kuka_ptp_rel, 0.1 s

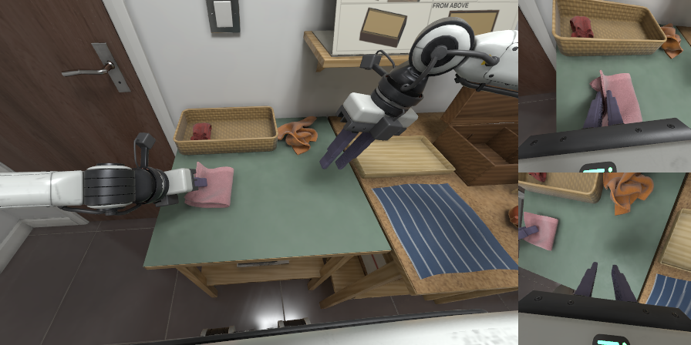R joints 104 59 -98 111 -77 76 -135, 448 -211 931, 9 25 -96, 10 -96 -25, 35. L joints 93 52 -115 126 -143 50 -83, 492 131 831, 58 -29 -76, -10 -95 28, 10. Torso joints 309. Base. Head -5 50. Camera 146 -6 1273, 64 -6 -77, -9 -100 0

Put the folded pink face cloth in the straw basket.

R: PTP_REL {A1 0.08, A2 -0.14, A3 0.04, A4 -0.13, A5 0.09, A6 0.12, A7 0.03}
L: PTP_REL {A1 2.12, A2 -1.23, A3 1.32, A4 0.55, A5 3.37, A6 1.65, A7 -0.26}
L: GRIP(5.1)
SET_torso({t1 -0.9})
